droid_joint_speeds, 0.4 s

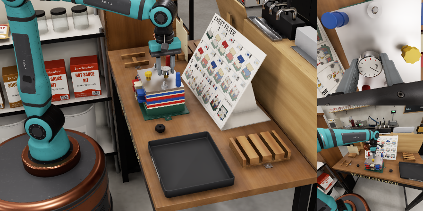R joints 37 -4 107 0 77 -117, 502 -329 136, 0 0 -100, -98 18 0, 38. Camera -73 -1692 897, 31 79 -52, 92 -39 -4

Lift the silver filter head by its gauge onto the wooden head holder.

[0.00, -0.01, -0.06, 0.00, 0.08, 0.00, 0.74]
